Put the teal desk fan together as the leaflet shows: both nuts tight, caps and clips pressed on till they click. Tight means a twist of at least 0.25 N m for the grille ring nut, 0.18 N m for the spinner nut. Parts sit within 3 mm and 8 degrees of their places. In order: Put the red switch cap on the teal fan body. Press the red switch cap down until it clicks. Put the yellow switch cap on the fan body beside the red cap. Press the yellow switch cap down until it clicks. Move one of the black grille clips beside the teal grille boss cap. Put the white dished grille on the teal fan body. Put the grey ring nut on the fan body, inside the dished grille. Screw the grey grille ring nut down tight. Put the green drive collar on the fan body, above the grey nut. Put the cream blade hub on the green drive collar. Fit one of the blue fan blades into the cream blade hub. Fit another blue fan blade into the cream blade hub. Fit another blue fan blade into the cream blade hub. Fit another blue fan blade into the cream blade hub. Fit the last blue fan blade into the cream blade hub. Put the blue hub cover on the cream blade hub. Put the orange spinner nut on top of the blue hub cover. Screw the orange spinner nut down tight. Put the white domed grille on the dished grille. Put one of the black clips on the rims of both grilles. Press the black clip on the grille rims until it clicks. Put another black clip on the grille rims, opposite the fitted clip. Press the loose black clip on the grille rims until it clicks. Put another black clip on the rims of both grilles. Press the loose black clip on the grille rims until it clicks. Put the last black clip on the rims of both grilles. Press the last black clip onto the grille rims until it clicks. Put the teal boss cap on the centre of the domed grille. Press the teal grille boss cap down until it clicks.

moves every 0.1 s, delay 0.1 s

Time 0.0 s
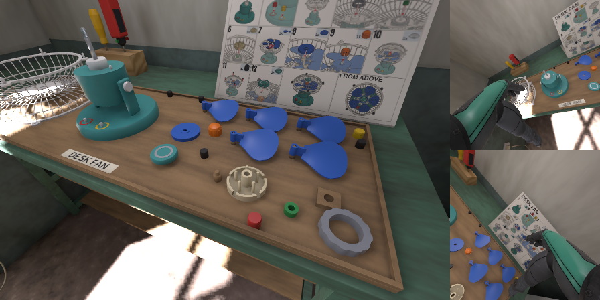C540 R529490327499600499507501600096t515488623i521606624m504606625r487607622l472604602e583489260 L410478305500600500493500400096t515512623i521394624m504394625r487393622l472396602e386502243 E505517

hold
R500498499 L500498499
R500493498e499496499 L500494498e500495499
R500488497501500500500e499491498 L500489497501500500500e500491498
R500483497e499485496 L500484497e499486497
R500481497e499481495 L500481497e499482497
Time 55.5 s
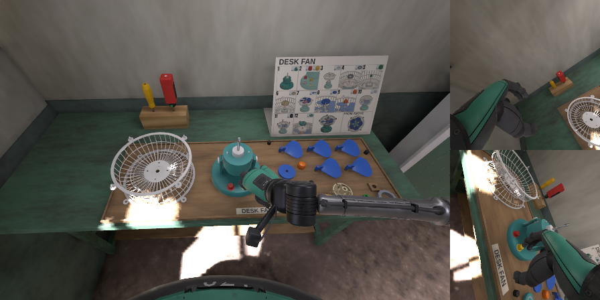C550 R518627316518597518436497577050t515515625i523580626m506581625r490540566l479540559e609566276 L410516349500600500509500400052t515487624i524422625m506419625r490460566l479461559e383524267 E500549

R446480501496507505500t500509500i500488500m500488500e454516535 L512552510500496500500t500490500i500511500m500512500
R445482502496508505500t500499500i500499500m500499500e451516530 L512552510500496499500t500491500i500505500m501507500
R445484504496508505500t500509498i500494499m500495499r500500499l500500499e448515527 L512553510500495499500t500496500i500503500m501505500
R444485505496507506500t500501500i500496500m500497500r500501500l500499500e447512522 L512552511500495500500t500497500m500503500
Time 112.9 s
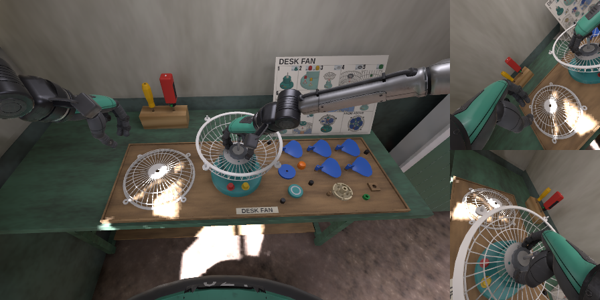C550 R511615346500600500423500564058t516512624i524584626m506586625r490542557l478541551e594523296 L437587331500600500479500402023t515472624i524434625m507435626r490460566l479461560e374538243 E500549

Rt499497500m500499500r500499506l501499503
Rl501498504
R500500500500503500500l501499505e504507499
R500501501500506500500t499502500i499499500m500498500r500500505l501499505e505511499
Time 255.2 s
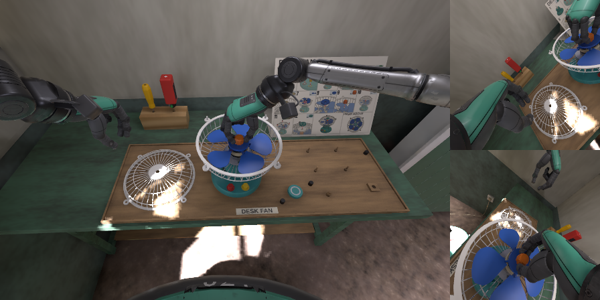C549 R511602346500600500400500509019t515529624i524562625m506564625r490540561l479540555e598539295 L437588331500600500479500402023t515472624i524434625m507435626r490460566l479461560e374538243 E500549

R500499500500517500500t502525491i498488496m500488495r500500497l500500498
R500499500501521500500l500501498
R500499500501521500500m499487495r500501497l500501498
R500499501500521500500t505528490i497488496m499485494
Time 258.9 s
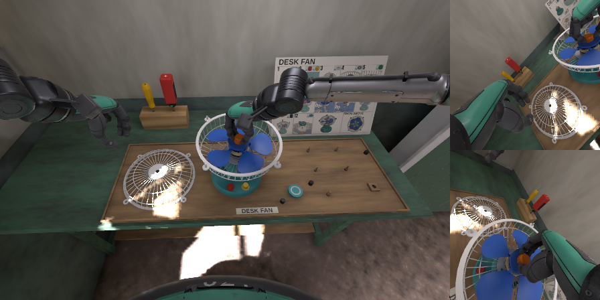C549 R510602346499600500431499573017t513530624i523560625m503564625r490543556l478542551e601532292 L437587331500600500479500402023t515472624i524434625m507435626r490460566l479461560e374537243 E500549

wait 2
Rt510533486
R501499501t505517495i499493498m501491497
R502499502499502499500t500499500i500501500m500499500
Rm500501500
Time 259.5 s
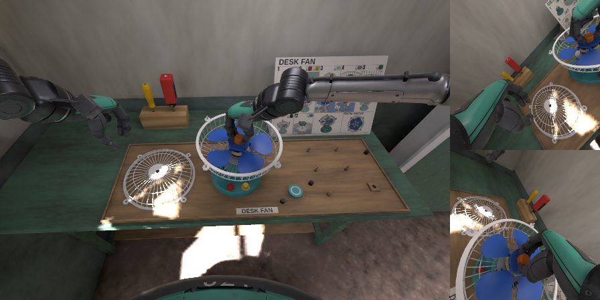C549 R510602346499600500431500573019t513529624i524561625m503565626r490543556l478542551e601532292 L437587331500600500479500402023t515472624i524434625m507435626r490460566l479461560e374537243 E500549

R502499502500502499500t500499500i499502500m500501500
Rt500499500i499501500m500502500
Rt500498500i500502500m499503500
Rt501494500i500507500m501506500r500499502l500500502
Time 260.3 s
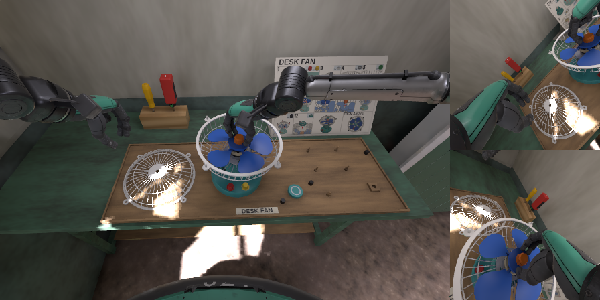C550 R511602346500600500433500574035t515522624i524573625m505571625r490541561l478540555e601532292 L437587331500600500479500402023t515472624i524434625m507435626r490460566l479461560e374537243 E500549

Rr500499505
R500495500r500500502l500500502
R500487500r500500501
R500481500
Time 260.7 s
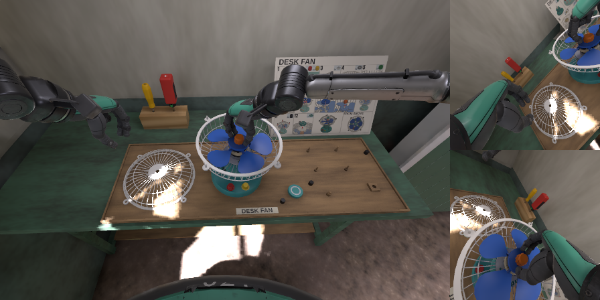C550 R511599346500600500433500574035t515522624i524572625m506572625r490540566l478540559e601531292 L437587331500600500479500402023t515472624i524434625m507435626r490460566l479461560e374537243 E500549

R500479499
R500484499l501499501
R500491500
hold
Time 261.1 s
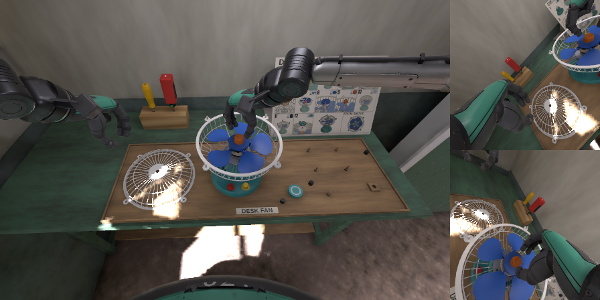C549 R511593346500600500433500574035t515522624i524572625m506572625r490540566l479539560e602529292 L437587331500600500479500402023t515472624i524434625m507435626r490460566l479461560e374537243 E500549

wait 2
Rt500499501i500502501m500499499
Rt500491502i499511502m499488492
Rt500479501i496523501m499478477
Rt500472499i493526499m500475460
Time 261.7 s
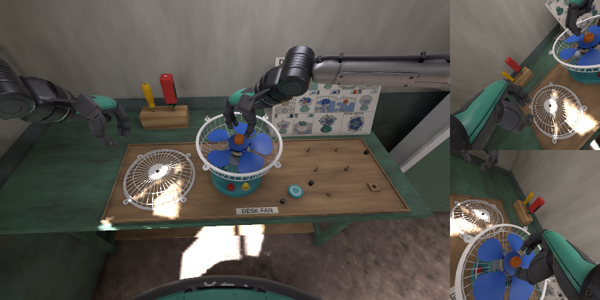C549 R511593346500600500433500574039t515517626i523578627m505564620r490540566l479539560e602529292 L437587331500600500479500402023t515472624i524434625m507435626r490460566l479461560e374537243 E500549

Rt500475497i494522496m501485460
Ri495512497
hold
Rm500499496
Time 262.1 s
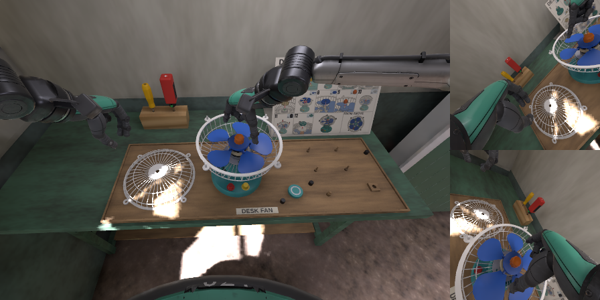C550 R511593346500600500433500574069t515489623i516603625m506544577r490540566l479539560e602529291 L437587331500600500479500402023t515472624i524434625m507435626r490460566l479461560e374537243 E500549

hold
hold
Lt500503501i500496501m500502498
Lt500513503i498484503m499513489
Lt500527501i497471501m499521471
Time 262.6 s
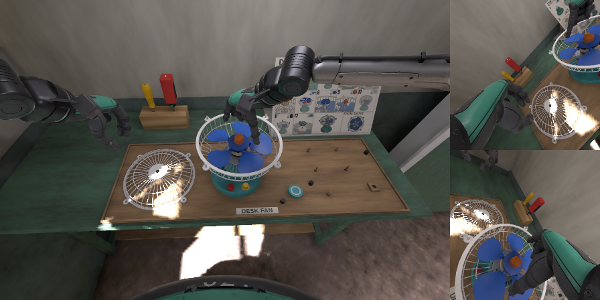C550 R511593346500600500433500574070t515488623i515604624m506543574r490540566l479539560e602529292 L437587331500600500479500402025t515474625i524432626m506436624r490460566l479461560e374537243 E500549

Lt500533499i494469498m499517462
Lt500528497i494476496m501508467
Lt500516497i494488497m501502481
Li497496498m501502492
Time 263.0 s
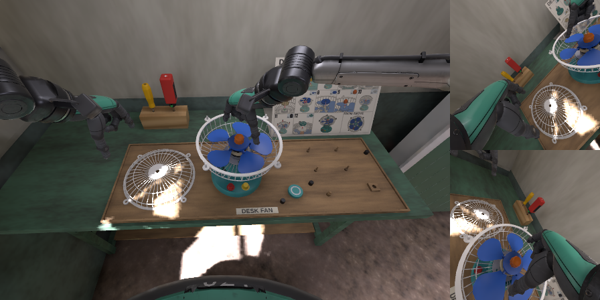C549 R511593346500600500433500574070t515488623i515604624m506543574r490540566l479539560e602529292 L437587331500600500479500402067t515508624i517396625m506456583r490460566l479461560e374537243 E500549

Lm500501494
Lm500499495
R498500499500501500500t500508502i500497501 L499501501t500493502i500508502m500499497
R489500494500506500500t500513501i500492501 L496510507500503500500t500489502i500514502
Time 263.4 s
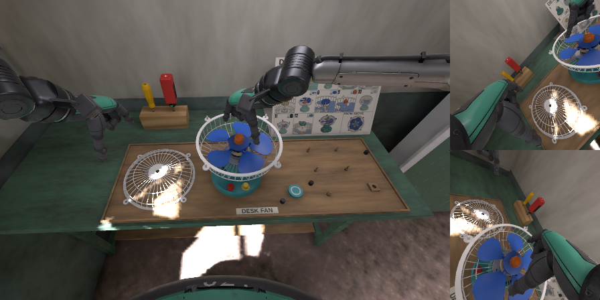C550 R511593346500600500433500574070t515488623i515604624m506543574r490540566l479539560e602529292 L437587331500600500479500402071t515512623i515395624m506457575r490460566l479461560e374537243 E500549

R477500488500512500500t500515500i500488501 L493520515500506500500t500488501i500517496
R464501482500519500500t500512495i500490500e470495519 L488531524500509500500t500489499i500512493
R456503479500523500500t500510489 L485538530500511500500t500491494i500510485
R452505476501525500500t501511484i500493491 L483542532500512499500t500490489i501511486
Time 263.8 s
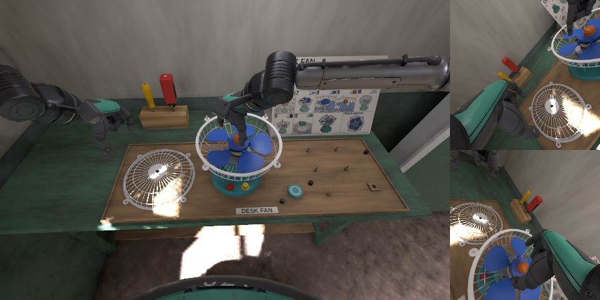C549 R500593341500600499449501586046t515506622i515590626m506543574r490540566l479539560e591528298 L433596338499600500470499405046t515497624i515415620m506456574r490460566l479461560e375541248 E500549

R451507474501526500500t501509487i500489484 L484542533501512499500t501489483i501511490
R453511473500527500500t501511492i501489483e434508521 L484542533501512500500t501490487i501510497
R456515473500527500500t501511497i501491490e433510515 L484543532501512500500t501489492i501505499e513519526
R461523473500526500500t501507499i502490497e434517508 L485544531501512500500t501490497i501505500
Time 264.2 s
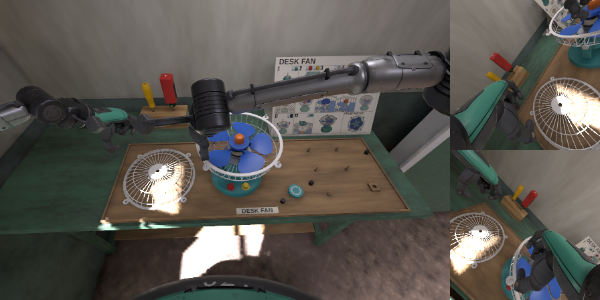C550 R481597330500600499483501599026t516519607i516578609m506543574r490540566l479539560e566531306 L427614351500600499454499411026t516484608i517428608m506456574r490460566l479461560e379549257 E500549

R466529475501526500500t500502499i501494499e440522502 L485543529501512500500t500495499i500504500
R476541479501526500500t500499500i501495500e448539496 L487548524501512500500
R485546484501526501500t500499500i500496500e463555490 L489546520501511500500i500502500
R494550491500526501500t500501500e475565484 L493538514501509500500t501498500
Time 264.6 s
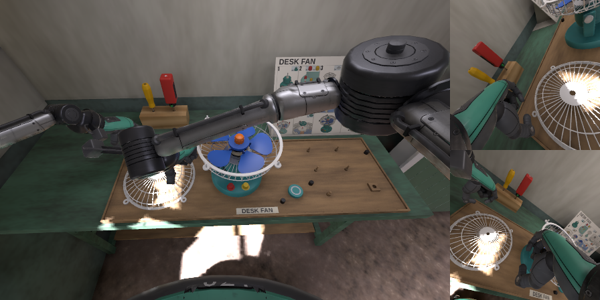C550 R469611320500600500520500598018t517523606i517569608m506543574r490540566l479539560e545546305 L421633362500600499439499420017t516477606i517433608m506457574r490460566l479461560e388559268 E500549

R500553496500526501500t500504500e482566478 L496529507501507500500t501497500
R503552500500525500500t500501500e484562472 L498516503
R503548503501524500500t500502499i501496498m500500499r500500499l500500499e484552469 L499504501i501503499m500500499l500500499
R502540504501519500500t500501500i500499500m500501500r500500501l500501500e485538473 Lt500499500i500501500m499500500l501500500
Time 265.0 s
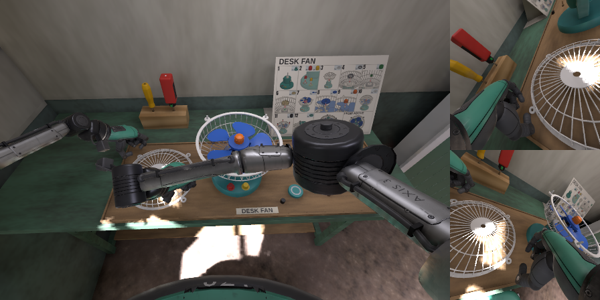C550 R469632319500600499553501585015t517525606i517567608m506543574r490540566l479539560e537571294 L419643364500600500433500426014t517474606i517433608m506457574r490460566l479461560e392564271 E500549

R501530504501514501500i500498499r499500500 Li500502499m500500499
R501516504501508501500t501501501i500502501r500500501 Lt500499500i499499500m500500501
Ri500501500 Li500499500
R500500501500500500500t500501500l500499500
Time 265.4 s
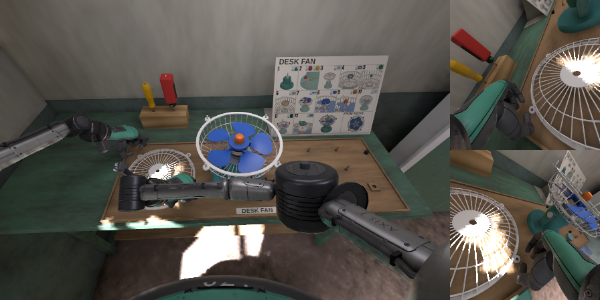C550 R469643320500600500568500574013t517527607i518566608m506544574r490540566l479540560e534577289 L419643364500600500433500426012t517473606i517434607m506457574r490460566l479461560e392564271 E500549

R500499500
hold
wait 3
R499499501
hold
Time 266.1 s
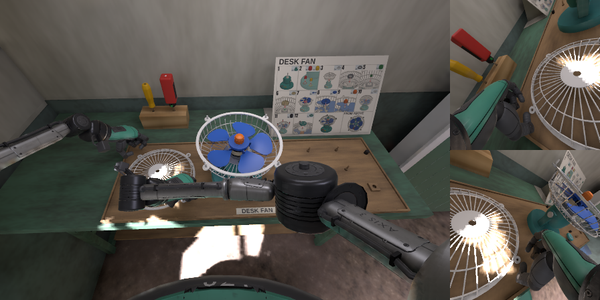C550 R469643320500600500567500574013t517528606i518567608m506544574r490540567l479539560e534576289 L419643364500600500433500426012t517473606i518434607m506457575r490460566l479461560e392564271 E500549

hold
hold
R500504500 L500504500500501500500
R500508501e499506494 L500508500
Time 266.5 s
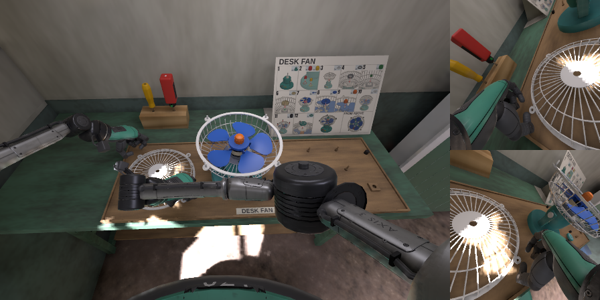C550 R469643321500600500567500574013t517528606i518567608m506544574r490540567l479539560e534576289 L419644364500600500433500426012t517473606i518434607m506457575r490460566l479461560e392564271 E500549

R500510501e499509492 L500510500
R500510500e499508493 L500509501
R500510500e498506495 L500510500
R500510500e498504496 L500510500
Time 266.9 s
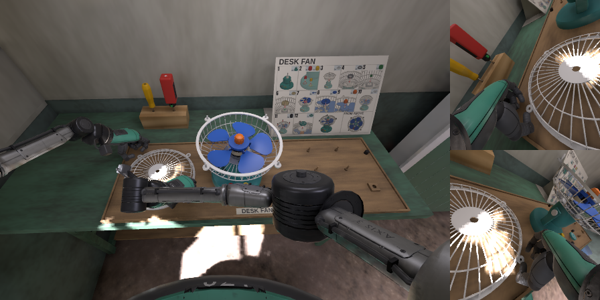C550 R469648321500600500567500574013t517528606i518567608m506544574r490540567l479539560e533579286 L419648364500600500433500426012t517473606i518434607m506457575r490460566l479461560e394566272 E500549

R500509500e498502497 L500509500
R500507500 L501507500
R500504500 L500504500
hold
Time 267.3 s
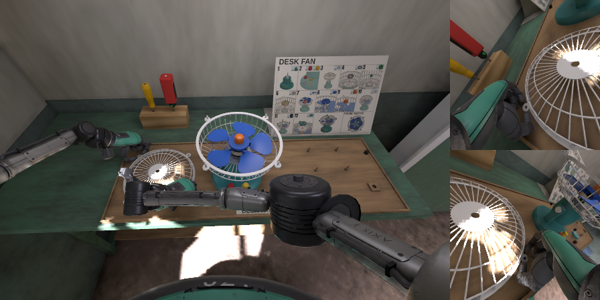C550 R469651321500600500567500574013t517528606i518567608m506544574r490540567l479539560e532580285 L419651364500600500433500426012t517473606i518434607m506457575r490460566l479461560e395568272 E500549

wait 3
R500500500 L500500500
Rt500505500i500495500 Lt500495500i500505500
hold
Ri500495500 L500500500
Ri501495500 Li500505500
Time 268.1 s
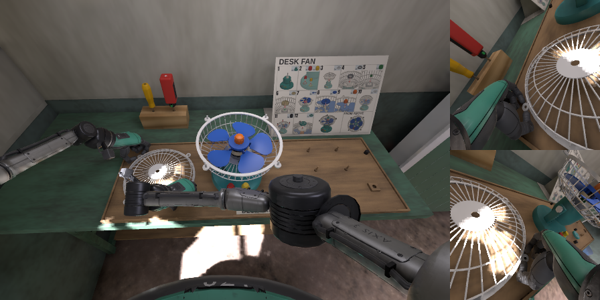C550 R469651321500600500567500574007t517531607i518563608m506544574r490540567l479539560e532580285 L419651364500600500433500426007t517469606i518437608m506457575r490460566l479461560e395568272 E500549

Rt500501500i500495500 Lt500499500i500500501
Ri500497500 Li500499500
Rt500500499i500498499r500500499 Lt500500499i500502499m500500499l500500499
R500501499t501502498i501496497m500500498r500500497l501501498 Lt501499499i501504498m500500497r500500498l500500498
Rt501504497i501494496m500500497 L500501500r500500497l500500497
Ri501495497m500500497r500500497l501500497 Lt501497499i501505499m500500497r500500497
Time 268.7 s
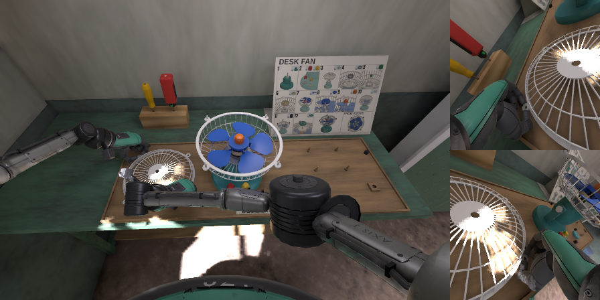C550 R469651321500600500567500574005t517532606i518560608m506544572r490540564l479539558e532580285 L419651364500600500433500426005t518468606i518440607m506457572r490460564l479461558e395568273 E500549

Rt500506498i501493497m500500497r500500497l500500497 Lt500497499m500500497r500500497l500500498
Rm500500497r500500497 Lm500500497l500499498
Rm500500497r500500497l500500498 Lm500500497r500499498
Rt501506497m500500497r500500497l501501498 Lr500499498
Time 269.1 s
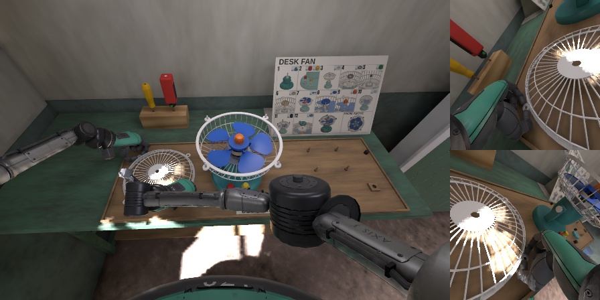C549 R469651321500600500567500574005t517532606i518560608m506544568r490540561l479539555e532580285 L419651365500600500433500426004t518468606i518440608m506457569r490460561l479460555e395568273 E500549

hold
Rm500500497r500501497l500501498
hold
R500499500m500500497l500500498 L500499499
R500496500 L500497499
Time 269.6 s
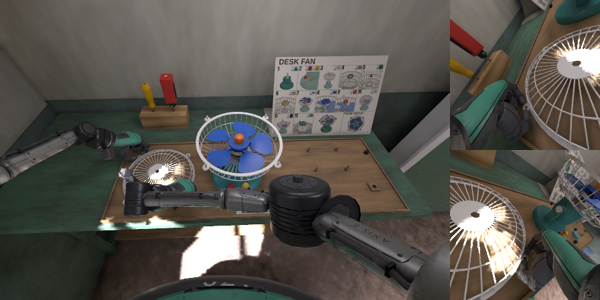C550 R469651321500600500567500574005t517532606i518560608m506544564r491541557l479541552e532580285 L419651364500600500433500426004t518468606i518440608m506457568r490459560l479460555e395568272 E500549

R500493501m500501498r499501499l500501499 L500494500
R500490501 L500491500t501495497i501506497m500499499r500499499l500499499
R500488500 L500487500
R500484500r500502499 L500484499t501493497i501507497m500499497r500499498l500499498
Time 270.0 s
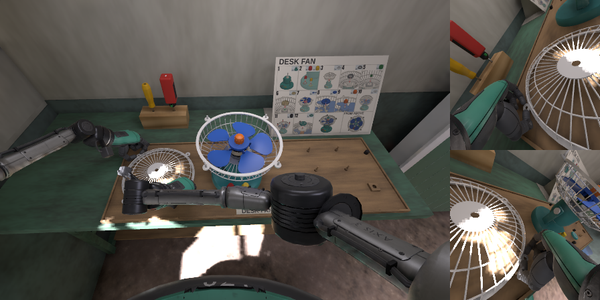C550 R469647321500600500567500574005t517532606i518560608m506545562r490541557l478541551e533580286 L419648364500600500433500426005t518468606i518440608m506456567r490458559l478459554e394566272 E500549

R500477500 L501477499
R500469500 L500469499m500500497r500499497l500499498
R500463499 L501462500500501500500
R500459500e505486511 L501459499
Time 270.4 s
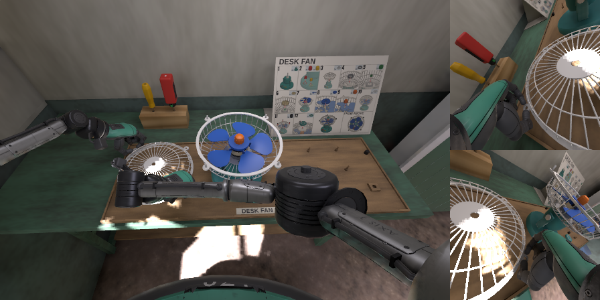C550 R469636321500600500567500574005t517532606i518560608m506545562r490543556l478542551e535577289 L419636364500600500432500426005t518468607i518440609m506455564r490457557l478458552e390561269 E500549

R500458500e503481514 L500458499
R500457500e502473517 L500457499
R500458500e501464520 L500458499
R500457500e501457521 L501457500
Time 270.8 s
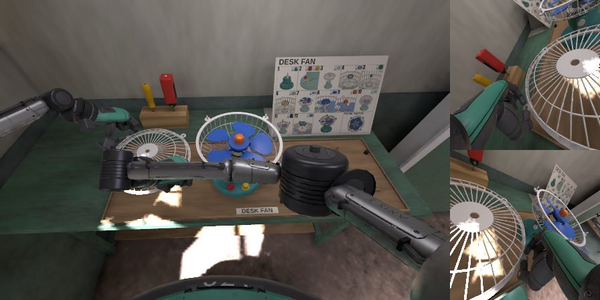C549 R469619321499600500567500574005t517532606i518560608m506545562r490543556l478542551e536567296 L419619364500600500432500427005t518468607i518440609m506456563r490457556l478458552e386554267 E500549

R503458500e502453520 L503458499
R507458500e506453517 L507458499
R514461500e512457514 L514461500
R522466501e520463512 L522466500
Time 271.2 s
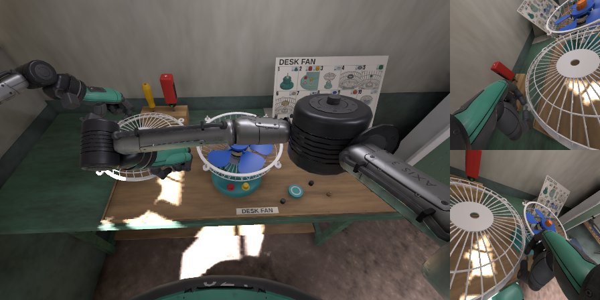C549 R471602321499600500567500574005t517532606i518560608m506545562r490543556l478542551e539549303 L422603364500600500432500426005t518468607i518441609m506456563r490457556l478458552e384549266 E500549

R530474501e528471510 L530473501
R537482502e534473508 L537482501
R541490502499499499500e538472506 L541490501
R543497502e538470503 L542497501e509500514
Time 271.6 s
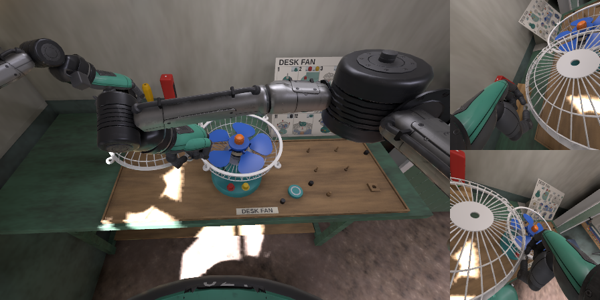C550 R485594322499600500567500574005t517532606i518560608m506545562r490543556l478542551e552537307 L435595365500600500432500427005t518468607i518441609m506456563r490457556l478458552e386548271 E500549

R542501502e536469499 L542501501
R542500502e536473496 L542500502
R543501502e536476494 L542502501e514504516
R543503501e537483492 L542503500
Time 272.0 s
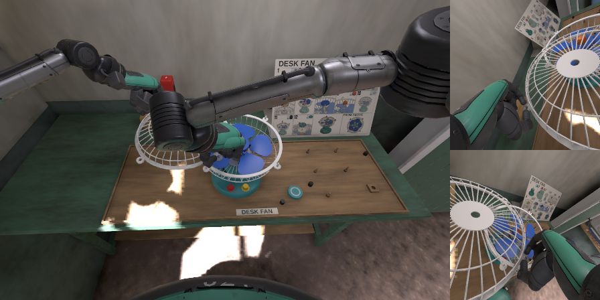C549 R502596323499600500566500575005t517532606i518560608m506545562r490543556l478542551e567527306 L452596366500600500432500427005t518468607i518441609m506456563r490457556l478458552e391549277 E500549

R543503502e539490490 L542503501
R542500502 L542500502
R542502502 L542502501
R542502501 L541501501
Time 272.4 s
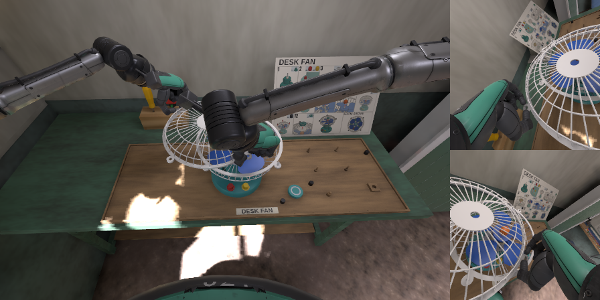C550 R519596324499600500566501575005t517532606i518560608m506545562r490543556l478542551e584524301 L469596367500600500432500427005t518468607i518441609m506456563r490457556l478458552e398550284 E500549

R538502501 L538501501
R532502501 L531502500
R523504501e519498488 L523504500
R515507500 L515507500
